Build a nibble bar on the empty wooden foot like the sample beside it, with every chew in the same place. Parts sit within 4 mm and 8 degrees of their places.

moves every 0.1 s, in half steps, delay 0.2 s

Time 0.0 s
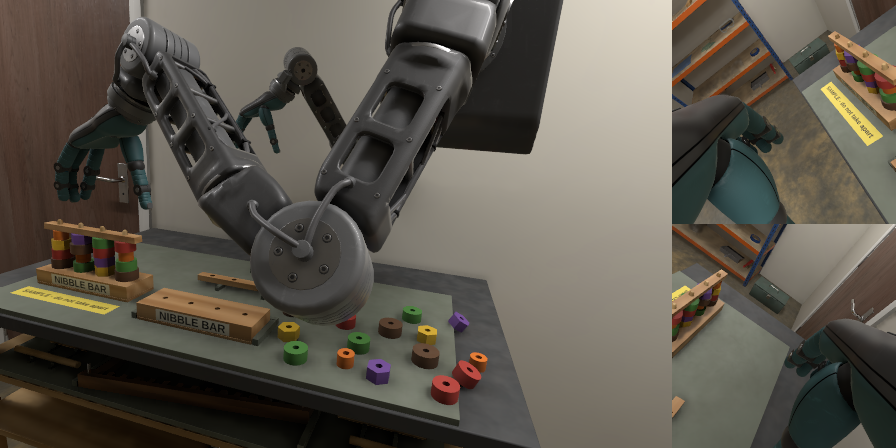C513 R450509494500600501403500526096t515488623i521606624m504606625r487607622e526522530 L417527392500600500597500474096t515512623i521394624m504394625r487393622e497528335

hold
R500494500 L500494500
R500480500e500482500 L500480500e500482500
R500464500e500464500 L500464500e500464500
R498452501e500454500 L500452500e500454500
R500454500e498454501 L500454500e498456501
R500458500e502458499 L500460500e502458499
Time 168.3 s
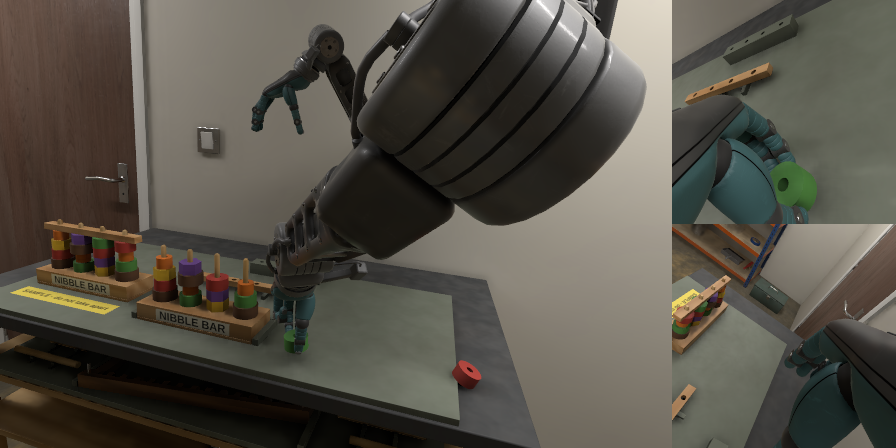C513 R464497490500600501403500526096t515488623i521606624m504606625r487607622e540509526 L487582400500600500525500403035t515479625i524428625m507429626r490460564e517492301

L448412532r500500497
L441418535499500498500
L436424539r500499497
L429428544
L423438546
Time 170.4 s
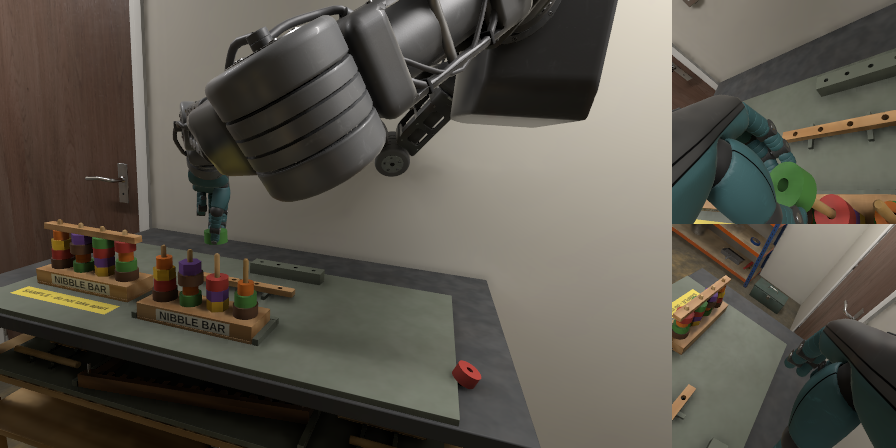C513 R464497490500600501403500526096t515488623i521606624m504606625r487607622e540509526 L446548425495600500526501403034t515479624i524429625m506430625r490457555e493495321

L503536497
L503546497
L503550497t500490498i499505499m500506498
L503544497t500501500i500499500m500499500
L503528497t500503500i500498500m500498500
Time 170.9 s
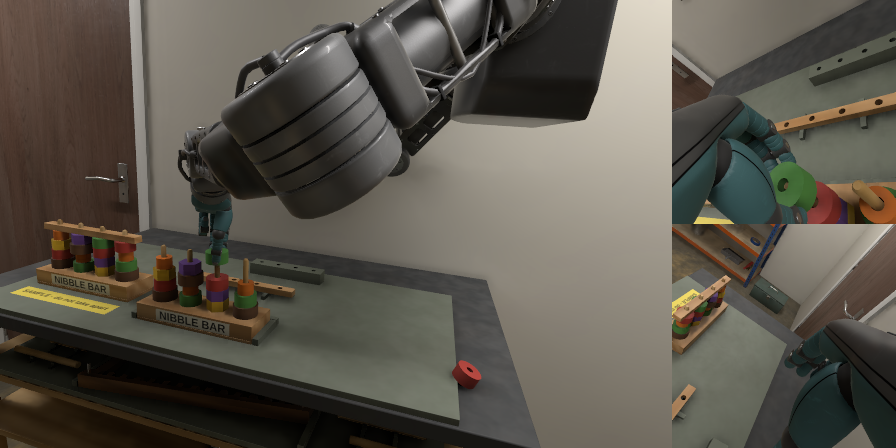C513 R464497490500600501403500526096t515488623i521606624m504606625r487607622e540509526 L446558424494600501526502403034t515479624i524429625m506430625r490457555e495498322

Lt500504500i500496500m500496500
Lt501508500i500492500m500491500r500501503
Lt501506500m500491499r500501505
Lt500503500m500495500r500501505
Lm500499500r500501506
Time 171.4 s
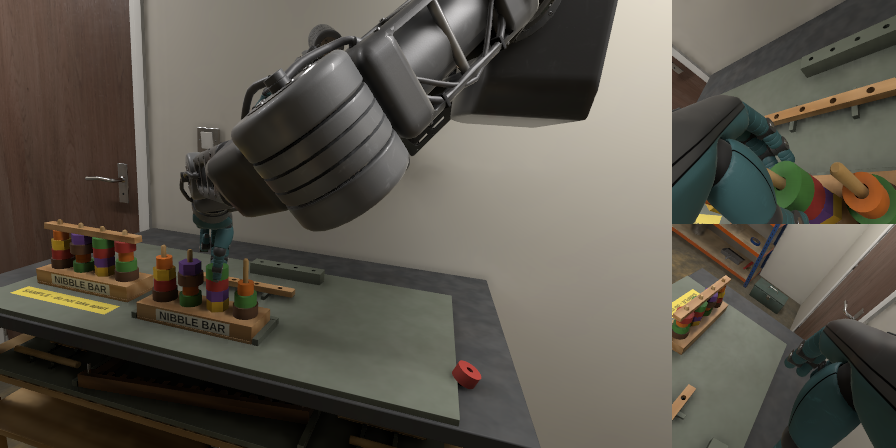C513 R464497490500600501403500526096t515488623i521606624m504606625r487607622e540509526 L447565424494600501526502403045t514484624i524424625m506424626r490457556e497500322

L500494500m500501500r500501505
L502478499r500501504
L514462497
L546464487501500504500
L580478479502500506500r500500501
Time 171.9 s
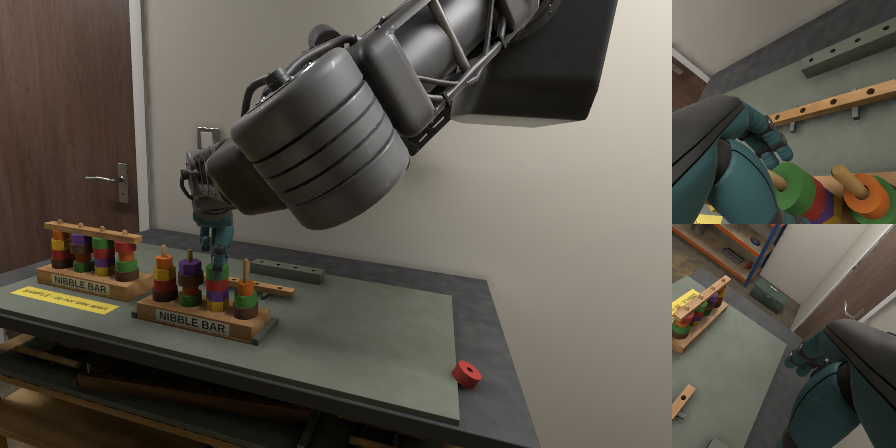C513 R464497490500600501403500526096t515488623i521606624m504606625r487607622e540509526 L447563423494600501526502403053t515487624i524420625m506419625r490459565e497499322

L601502473503500507500
L605518473503500507500
L608526470503500507500
L606526471503500507500
L606526471503500507500
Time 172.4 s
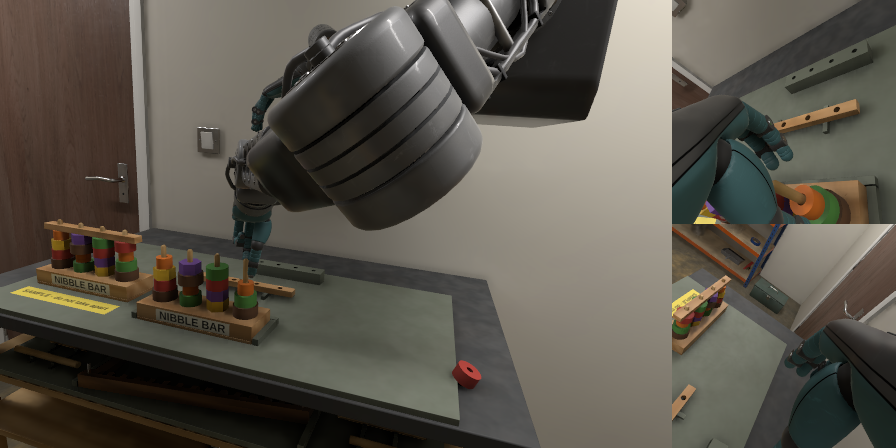C513 R464497490500600500403500526096t515488623i521606624m504606625r487607622e540509526 L467560418488599502525505403053t515487624i524420625m506419625r490460566e506496310

L607526472503500507500
L606526471503500507500
L606526471503500507500
L606526471501500508500
L606526471501500508500
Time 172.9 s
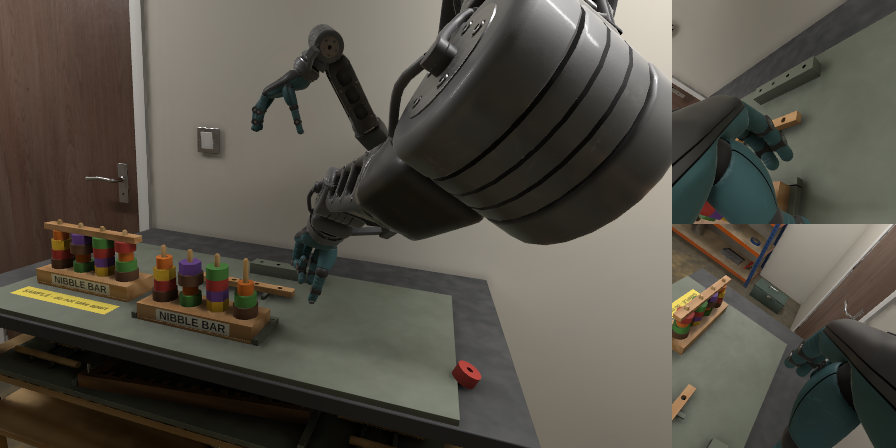C513 R464497490500600500403500526096t515488623i521606624m504606625r487607622e540509526 L494566411481598505525509404053t515487624i524420625m506419625r490459566e524494300

L606528471503500507500
L606526471504500509500e581482487
L606526471502500510500e584480490
L606526471501500508500e592478495
L606528471501500508500e590478500
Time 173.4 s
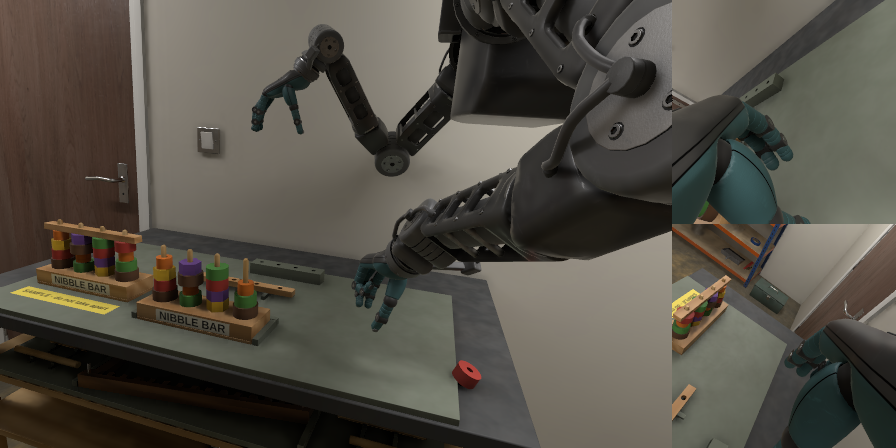C513 R464497490500600500403500526096t515488623i521606624m504606625r487607622e540509526 L522573403474596507524513404053t515487624i524420625m506419625r490459566e545491295

L606528471501502508500e558480500
L603526472504502509500e523490500
L591522476504500509500e516498503
L574516481502500506500
L551510487501500504500
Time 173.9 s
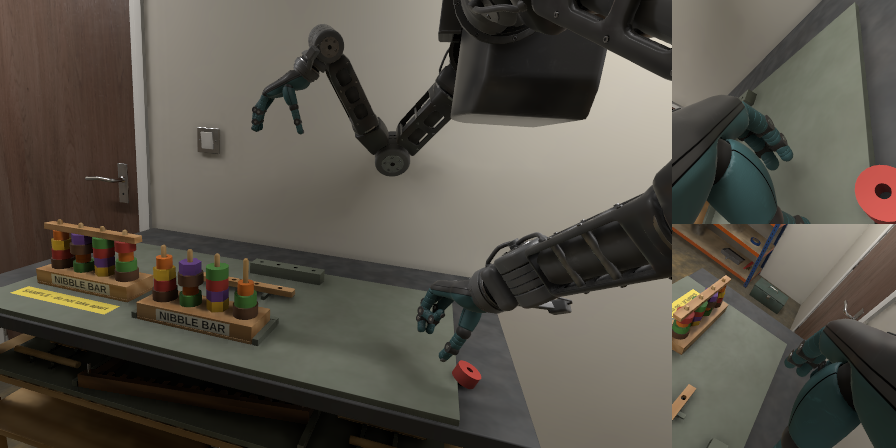C513 R464497490500600500403500526096t515488623i521606624m504606625r487607622e540509526 L550580396467594509523517404052t515487624i524420625m506419625r490459566e562486295

L523506493
hold
hold
hold
hold
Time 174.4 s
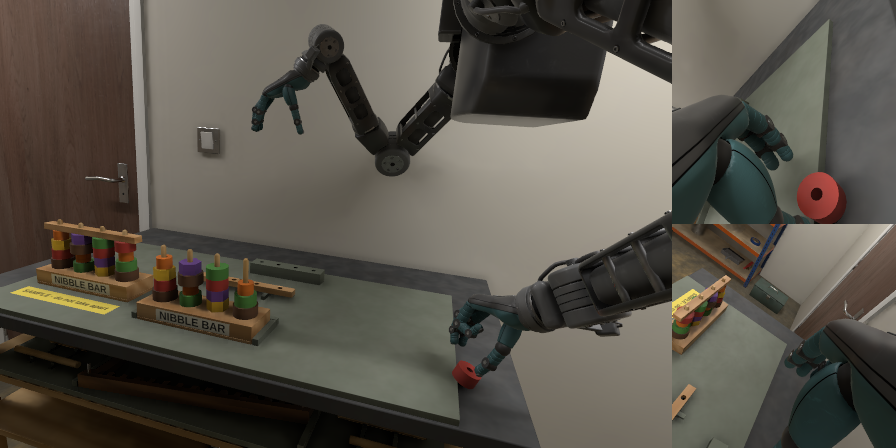C513 R464497490500600501403500526096t515488623i521606624m504606625r487607622e540509526 L561583393464593510522519404052t515487624i524420625m506419625r490459566e565486296

L503518501
L507536502t500495500i500505500m500505500
L507544502498500501500
L504540500t500495500i500505500m500505500
L500526500t500496500i500505500m500505500
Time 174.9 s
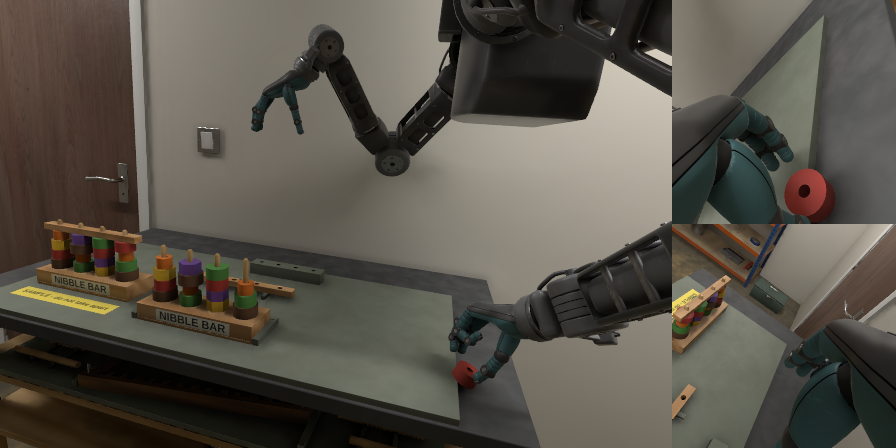C513 R464497490500600501403500526096t515488623i521606624m504606625r487607622e540509526 L562588393464593510522519404047t515485624i524422626m506422625r490459566e566488297

L500510500t500496500i500505500m500505500
Lt500496500i500505500m500505500
Lt500501500i500501500m500505500
L500496500t501493499i499504499m500503499r500500499
L496480501t502483496i499507498m500505497r500500497
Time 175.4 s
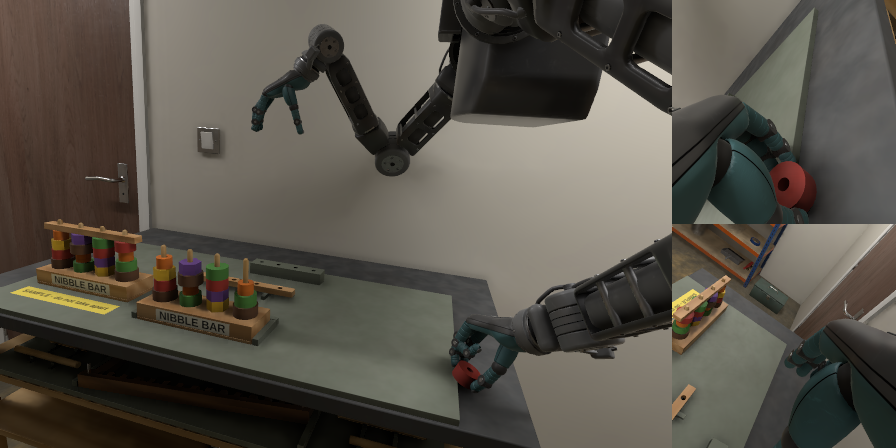C513 R464497490500600501403500526096t515488623i521606624m504606625r487607622e540509526 L562592393464593509522518404037t515481625i524428626m506429626r490459566e567492299

L486460503t502476494i499510498m500508497
L457448510499500496500i499510498r500500497
L428444519497500493500i499512497m500510497r500500497
L404448528498500490500r500500497
L396454531498500488500r500500497
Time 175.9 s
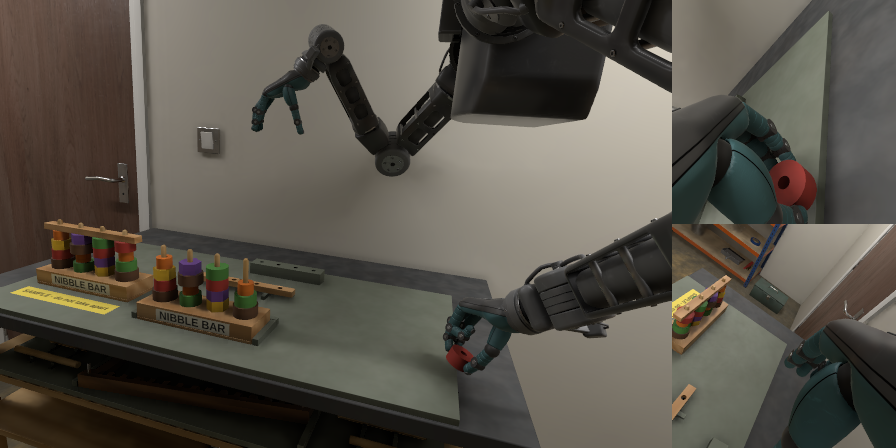C513 R464497490500600500403500526096t515488623i521606624m504606625r487607622e540509526 L556584395465593508523517404034t515478624i524429625m506429625r490459562e565488297

L392458530498500488500
L394458529498500490500r500499497
L395460529496500491500
L395460529496500489500
L394460529498500488500m499510497r500499499
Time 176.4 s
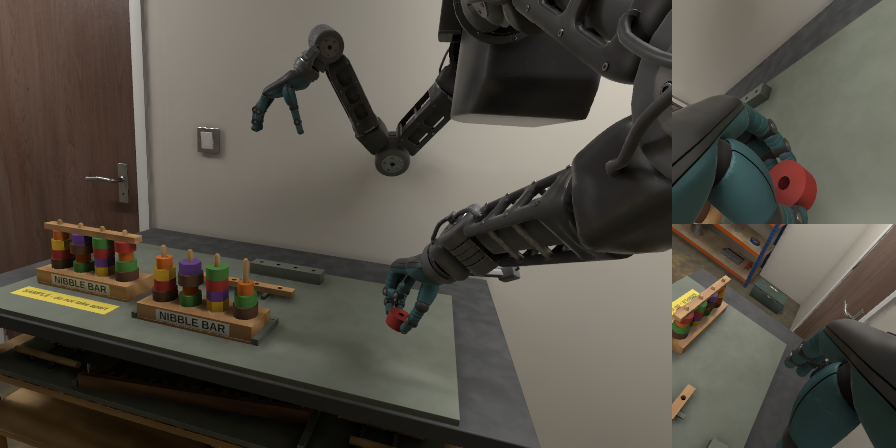C513 R464497490500600501403499526096t515488623i521606624m504606625r487607622e540509526 L529572402474596507524513404034t515478624i525429625m507429625r490459558e550488294

L394460529498500488500
L394458529498500488500
L394458529498500488500
L394460529498500488500
L394460531498498488500
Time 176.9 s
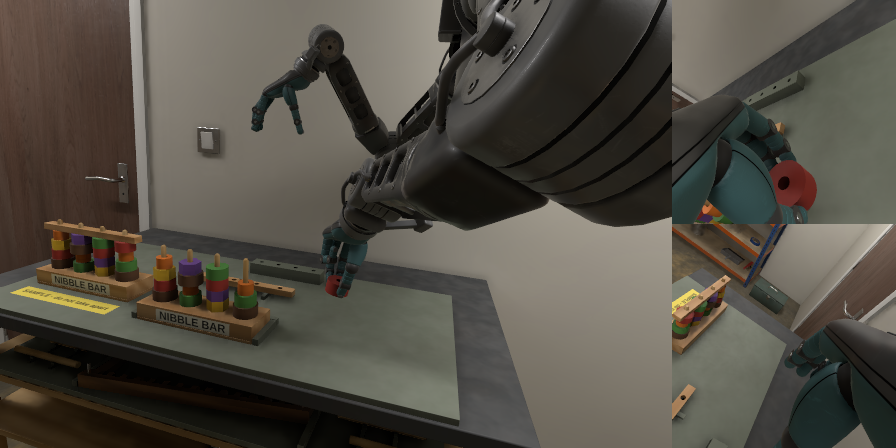C513 R464497490500600501403499526096t515488623i521606624m504606625r487607622e540509526 L502561410484599504525507403034t515478624i525429625m506430625r490458556e528491297

L394458531498498488500
L394458529496500489500
L395460529496500489500
L402462528498500490500
L421468523499500492500
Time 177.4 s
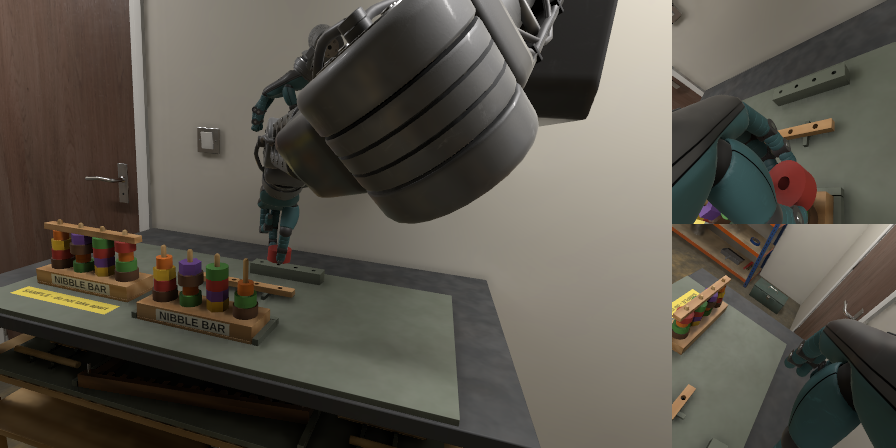C513 R464497490500600501403499526096t515488623i521606624m504606625r487607622e540509526 L474550417494600501526502403034t515478624i524429625m506430625r490458556e510494306

L444478517500500494500
L473490508
hold
L500500500
hold
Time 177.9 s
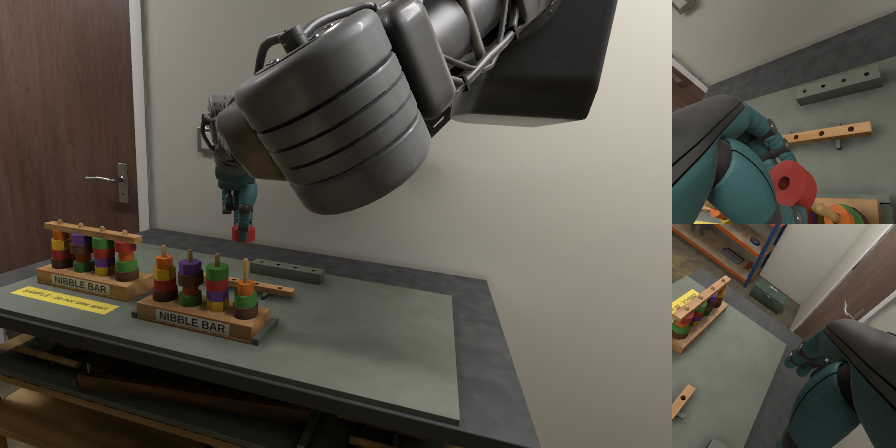C513 R464497490500600501403499526096t515488623i521606624m504606625r487607622e540509526 L459544422500600500526500403034t515478624i524429625m506430625r490458556e499495316

L502502499
L506516493
L509532490
L507540491
L505538496
L502534499
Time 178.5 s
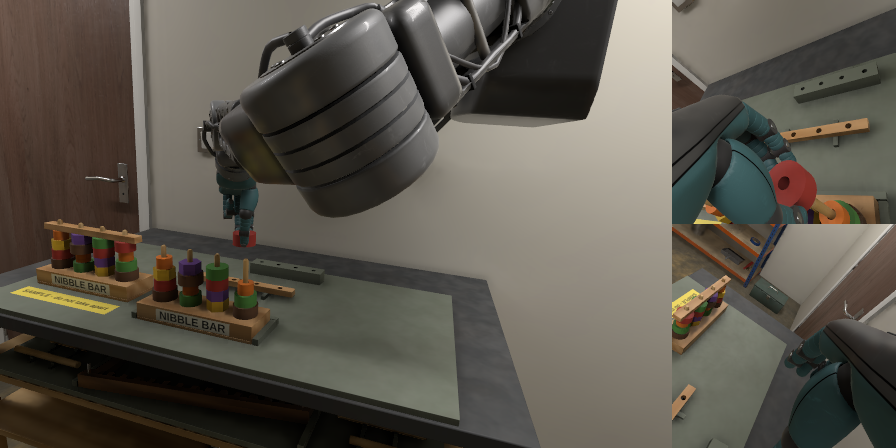C513 R464497490500600501403500526096t515488623i521606624m504606625r487607622e540509526 L460547420500600500526500403034t515478624i524429625m506430625r490458556e500496315

L502532499
L501540497
L501548497499500498500t500484497i498509498m500507498r500499499
L502546499t500495499i499503499m500503499r500500499
L500536500t500501500i500499500m500499500r500501500
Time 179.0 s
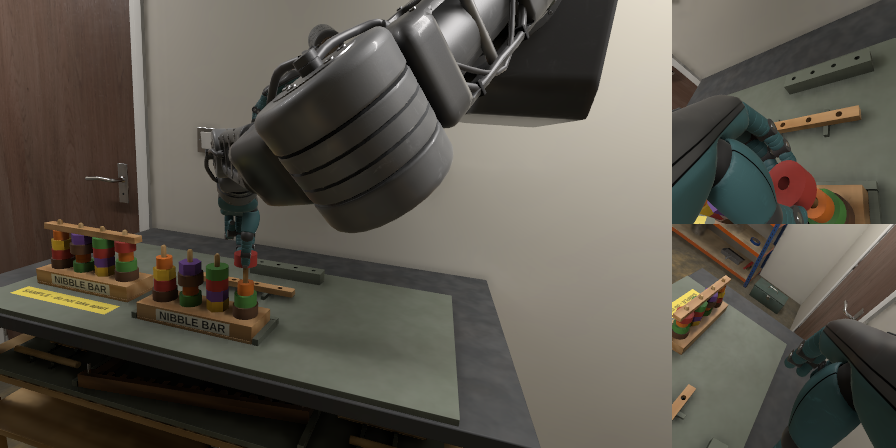C513 R464497490500600501403500526096t515488623i521606624m504606625r487607622e540509526 L461557420500600500526500403034t515478624i524429625m506430625r490458556e502498315

L500522500t500503500i501497500m500497500r500501501
Lt500504500i501495500m500495500r500500501
Lt500507500i500492500m500491500r500501504
Lt500505500m500493500r500501505
Li499497500r500502506
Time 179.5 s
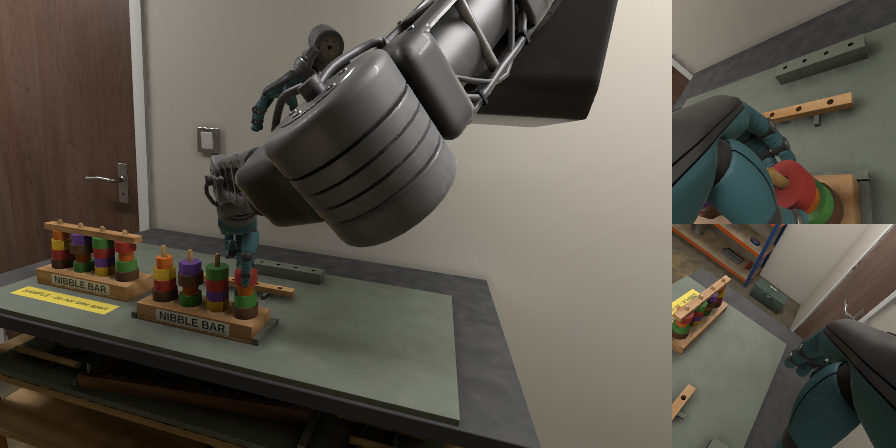C513 R464497490500600501403500526096t515488623i521606624m504606625r487607622e540509526 L461565420501600500526499403041t515482624i525426625m506426625r490458557e504501317

L500490500r500501505
L500474500r500500504
L499452503
L497428510
L492426531500506500500t500495500i500505500m500505500r500500501
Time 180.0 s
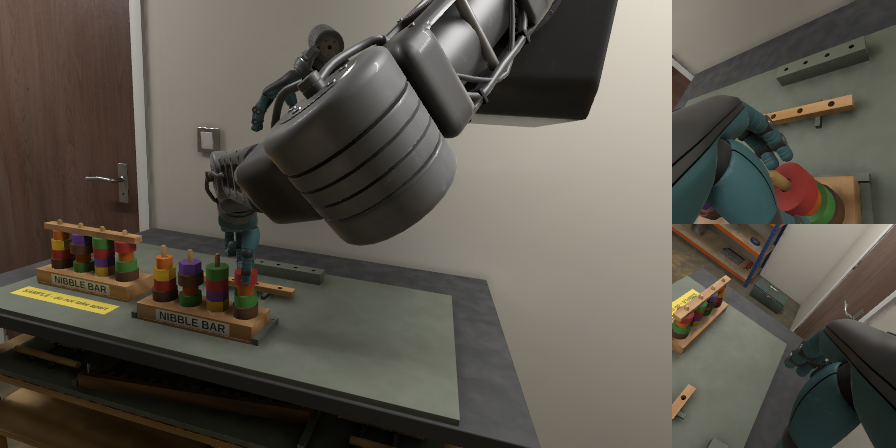C513 R464497490500600501403500526096t515488623i521606624m504606625r487607622e540509526 L461563420501600500526500403052t515487624i524420625m506419625r490460565e503500316

L485450561500514500500
L481488586500522500500t500495500i500505500m500505500e450522577
L481526591500524500500t501500500i499500500m501500500
L480552584500526500500t501495500i500502500m500502500r500500499
L484566581500528500500t500498500m500502500r500501500
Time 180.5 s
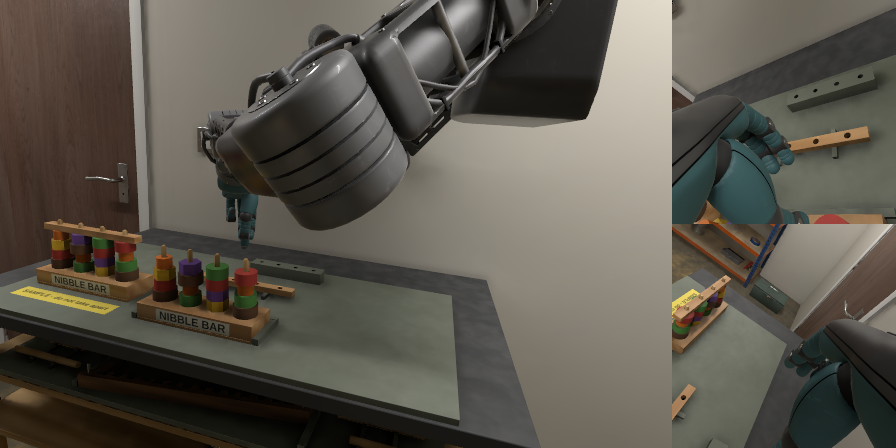C513 R464497490500600501403500526096t515488623i521606624m504606625r487607622e540509526 L458550431501600500517500401043t515482624i524425625m506424625r490460566e495500325

L483568579501530502500t500494499i500503499m500504499r500500499
L484570577501528502500t499500500i500501500m500501500r500500501
L483572575501526502500t500501500
L484570570501524502500
L485562561501522502500
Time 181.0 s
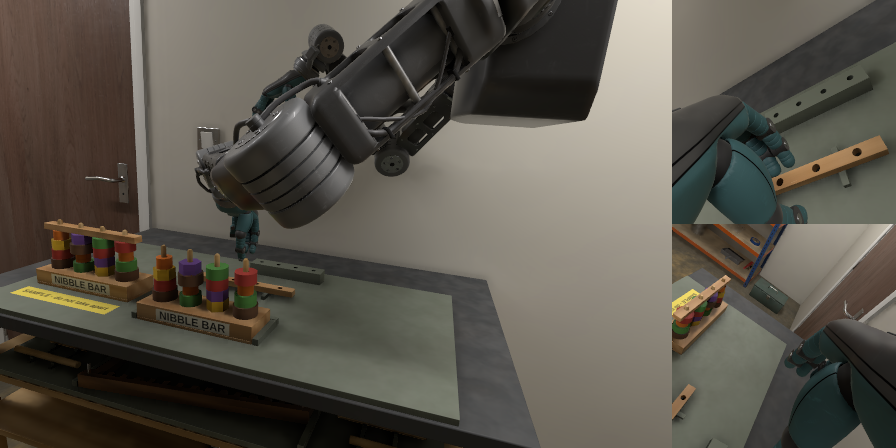C513 R464497490500600501403500526096t515488623i521606624m504606625r487607622e540509526 L453566452501600499492499400035t515478624i524428625m506427625r490460566e488507350

L489548545501516502500
L493530528501510502500
hold
hold
L497500499500500500500
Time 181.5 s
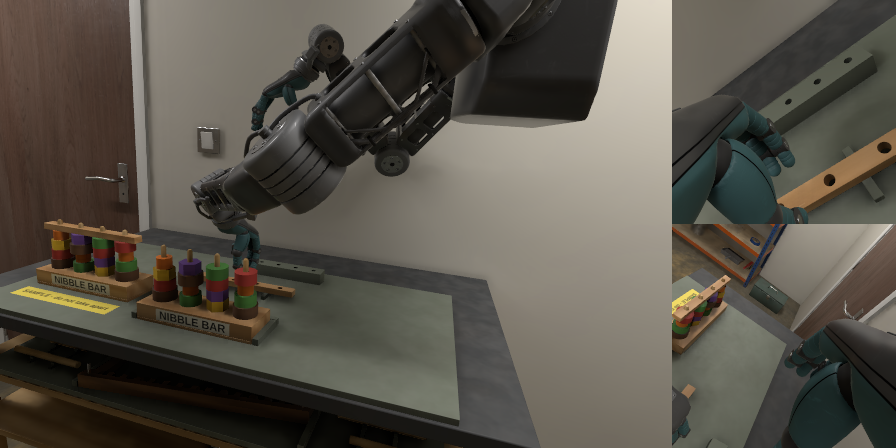C513 R464497490500600501403500526096t515488623i521606624m504606625r487607622e540509526 L450580466500600500475500403038t515480624i524427625m506427625r490460567e487508372

hold
hold
L502516499
L504534500t500496500i500504500m500505500
L504542500
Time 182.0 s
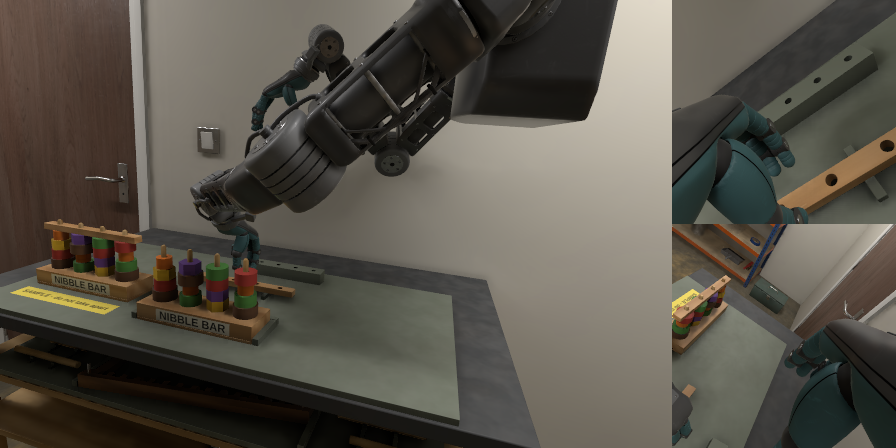C513 R464497490500600501403500526096t515488623i521606624m504606625r487607622e540509526 L450580467500600500474500403038t515480624i524427625m506427625r490460567e487508373

L502538499t500496500i500504500m500505500
L500524500t500497500i500504500m500505500
Lt500497500i500504500m500505500
Lt500497500i500504500m500505500
Lt500496500i500504500m500505500
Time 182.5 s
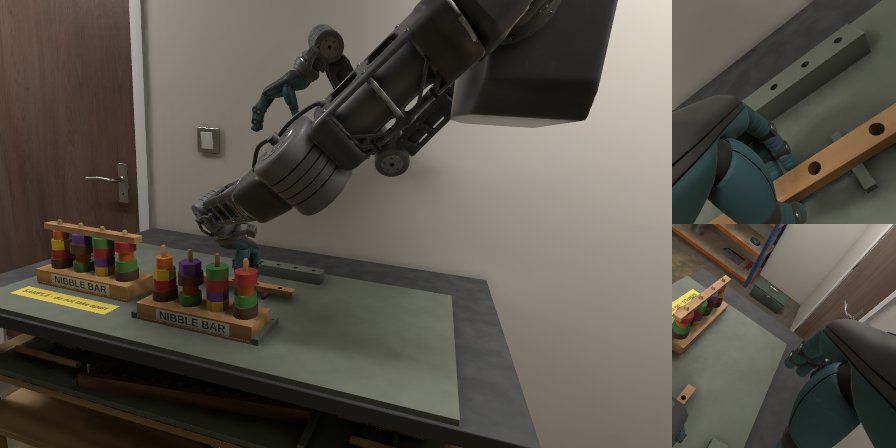C513 R464497490500600501403500526096t515488623i521606624m504606625r487607622e540509526 L451589467500600500474500403027t515475624i524432625m506433625r490460567e490509377

Lt500496500i500504500m500505500
Lt500501500i500505500m500501500
Li500505500m500499500
Lt500495499i500501500m500503499r500500499
Lt501485497i499503499m500507498r500500497
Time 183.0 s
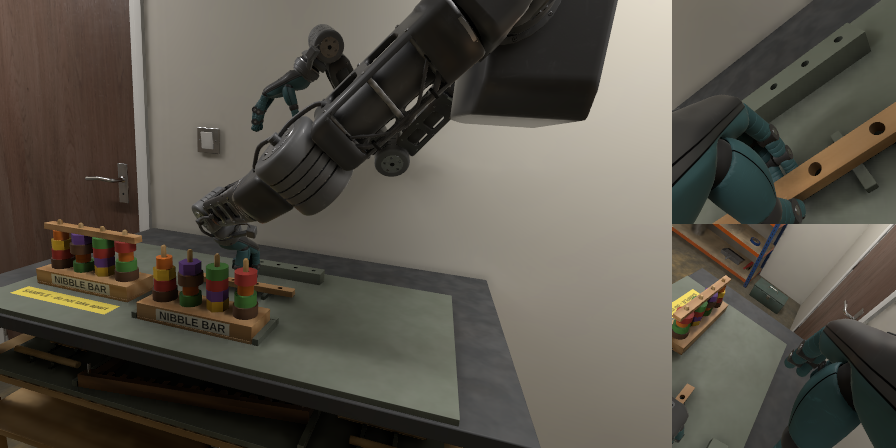C513 R464497490500600501403500526096t515488623i521606624m504606625r487607622e540509526 L451589467500600500474500403020t515473625i524438626m506439626r490460567e490509377

Lt502478494i498507497m499510496
Lt502477493i498509496m499511495r500500497
Li499511496m499512495r500500497
L499486498r500500497
L499468496r500500497
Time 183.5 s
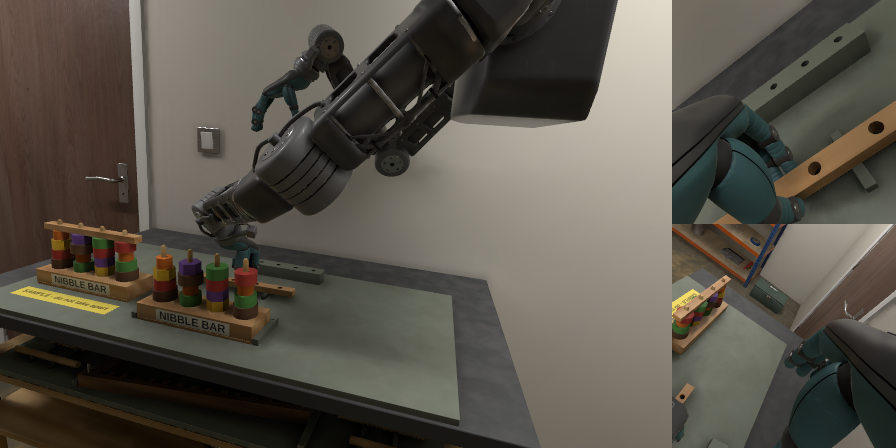C513 R464497490500600501403500526096t515488623i521606624m504606625r487607622e540509526 L451589467500600500474500403017t515471624i523439625m506439626r490460563e490509377

L494448483i498510497r500500497
L490436467
L484430446r500499498e480482429
L481430432
L479432422
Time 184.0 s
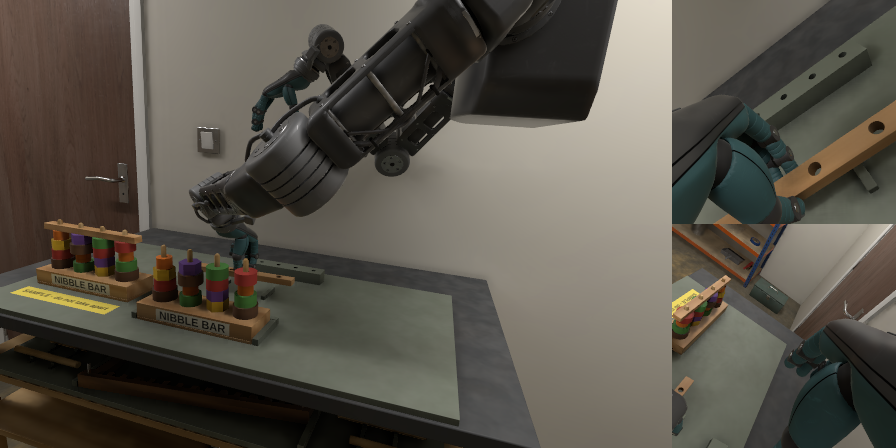C513 R464497490500600500403500526096t515488623i521606624m504606625r487607622e540509526 L450580463500600500475500403016t515471624i524439625m506440626r490460559e488508369

L479434422r500499498
L477434423499500498500
L477432423
L479434427
L480438429
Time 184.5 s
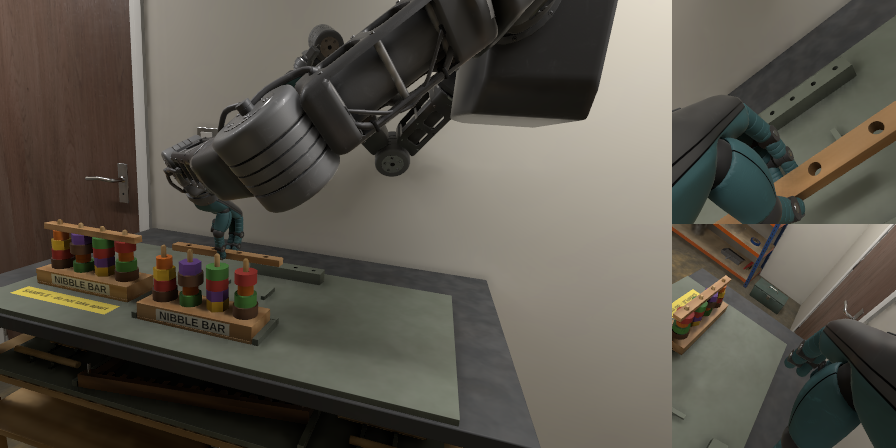C513 R464497490500600500403500526096t515488623i521606624m504606625r487607622e540509526 L444561444500600500475500403016t515471624i524439625m506440626r490458556e485503349

L483448442
L486462458
L494480479
hold
hold
